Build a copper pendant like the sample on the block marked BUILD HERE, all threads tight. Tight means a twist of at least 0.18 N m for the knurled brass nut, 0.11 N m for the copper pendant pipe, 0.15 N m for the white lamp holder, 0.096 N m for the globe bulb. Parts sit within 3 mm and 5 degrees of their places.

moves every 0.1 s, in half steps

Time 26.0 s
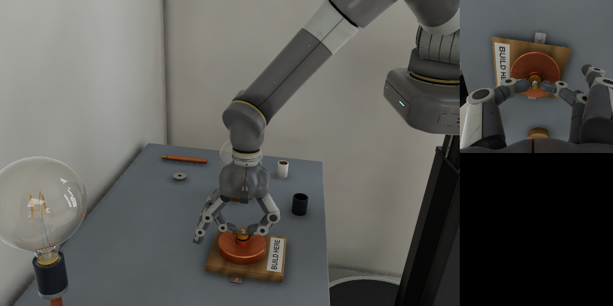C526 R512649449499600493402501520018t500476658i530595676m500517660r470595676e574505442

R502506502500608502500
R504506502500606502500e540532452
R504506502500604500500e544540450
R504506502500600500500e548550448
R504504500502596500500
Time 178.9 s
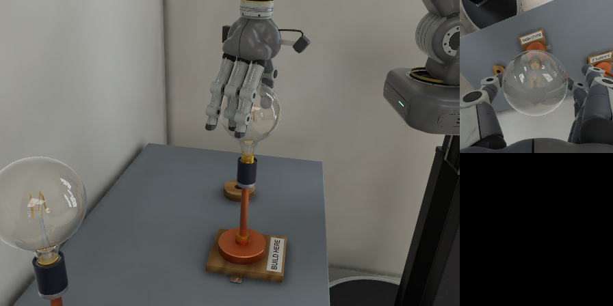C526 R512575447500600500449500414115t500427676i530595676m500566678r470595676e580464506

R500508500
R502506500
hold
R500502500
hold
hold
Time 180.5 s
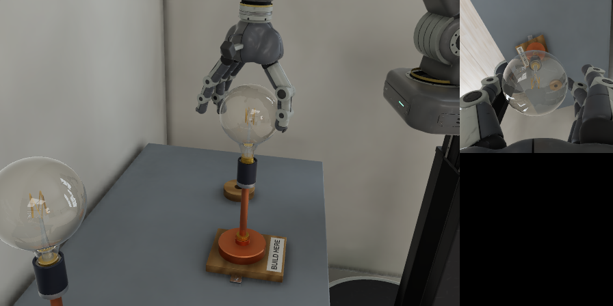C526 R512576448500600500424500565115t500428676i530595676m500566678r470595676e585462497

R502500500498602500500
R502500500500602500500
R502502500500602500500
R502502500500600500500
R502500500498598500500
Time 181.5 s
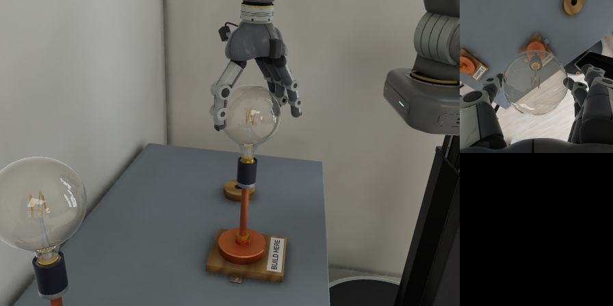C526 R513576448501600500585499553115t500428676i530595676m500566678r470595676e590461488

R500502500500518502500t500498500m500502500
Rt500497500m500503500
R500500500t500496501m500504500
Rt500493501i500511494m500511500r500511494
Rt500494500i500517491r500517491
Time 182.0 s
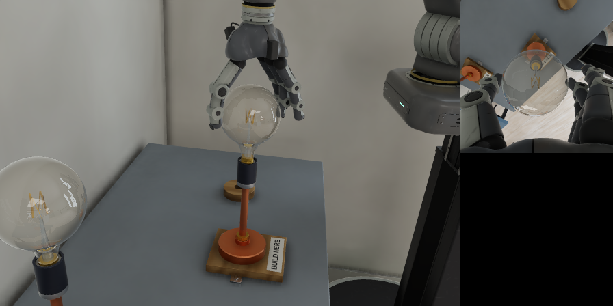C526 R513577448500600501589500546128t500422677i530597675m500573678r470597675e591461488

Rt500497499i500517490m500506500r500517490
R500500500500470500500t500500499i500515490r500516489e493500513
R498500500500428500500i500513490r500514490
R496500504500406500500i500510492r500511492
R498498502500402498500i500506495
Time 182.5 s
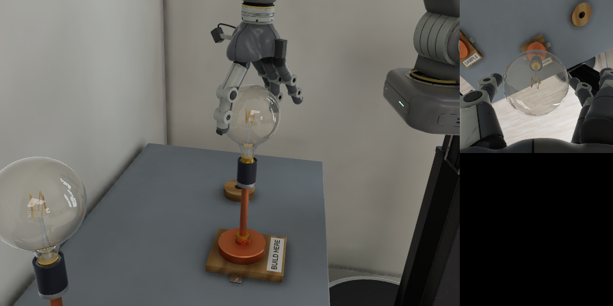C526 R513577448500600500560500580136t500419676i530621660m500579678r470623659e589461491

R500498500500402498500i500503497r500502498
R498500500500402500500
R498500500500400500500i500501499r500502498
R500500500500398500500r500503497
R498500500500396500500i500501500
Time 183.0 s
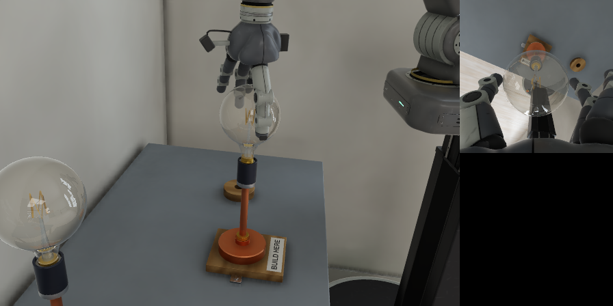C526 R512576448500600500468500595136t500420676i530624657m500579678r470622659e587461495

R498500498500396500500
R498498498500398500500r500504496
R500498500500398498500
R500500500500396498500e486506523
R500500498500396500500
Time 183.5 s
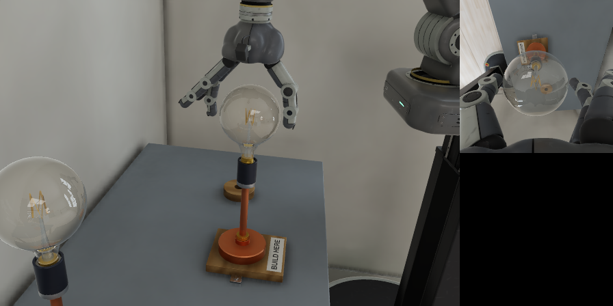C526 R512576448500600500403500523136t500420676i530625657m500579678r470622659e584462499

R500500498500396500500
R502498498500396500500
R502500498500396500500
R502500500500398500500
R500500500502398500500e484508524
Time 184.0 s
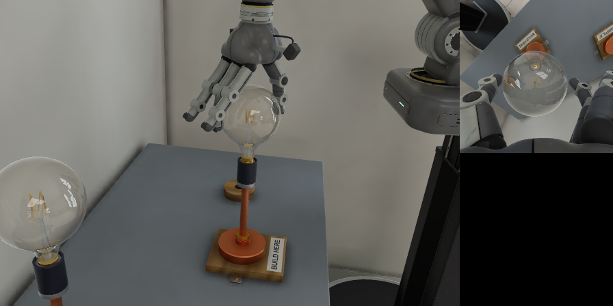C526 R512576447500600500428500430136t500420676i530625657m500579678r470622659e581464504

R500500500502396500500
R500500500500396500500
R502500502500396500500
R502500502502398500500
R502500500502398500500
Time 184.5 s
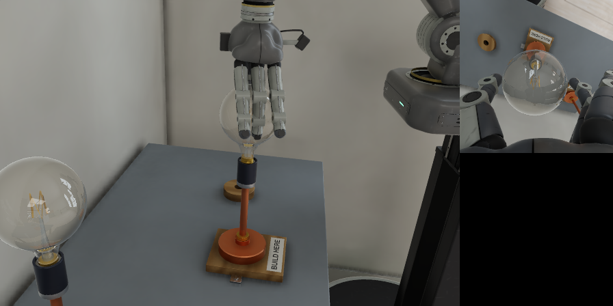C526 R512576448499600500520500402136t500420676i530625657m500579678r470622659e577466510

R502500500500396498500t500505500m500494500r500503497
R502500502500396498500
R500500502500412500500m500494500
R500500500500446500500t500502500m500494500e489510515
R500500500500476500500t500502500m500494500
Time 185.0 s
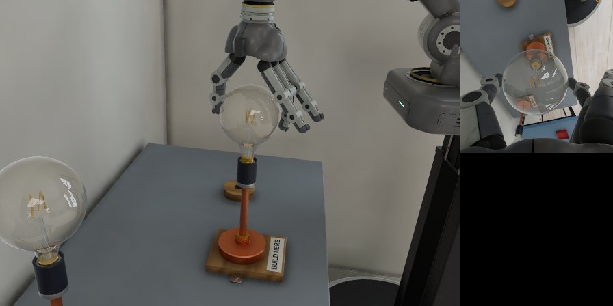C526 R513576448500600500586500450124t500424676i530625657m500571678r470621660e573469516

R500500502500492500500t500502500m500494500
R500500500500502500500t500503500m500494500
R500500500500512500500t500501500m500498501
R500500500500534500500t500503501i500499501m500494501r500503498
R500500500500568500500t500506501i500496504m500489501r500499500
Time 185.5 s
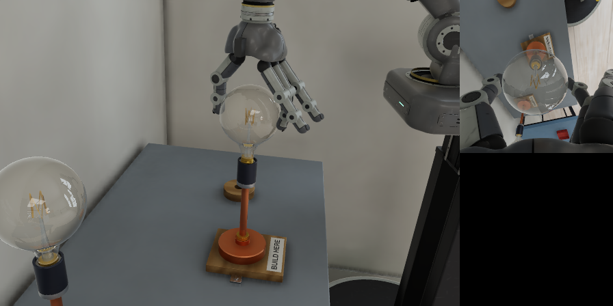C526 R513576448500600500582500442118t500426676i530625657m500567678r470622660e574468515

R500500498500594500500t500508501i500491507m500486501r500494505
R498500498500602500500t500508501i500491507r500492506
R498500500500602500500t500510501i500492506m500486500r500492506
R500500502500602500500i500492506r500492506
R500500500500604500500i500492505r500492505e511492483
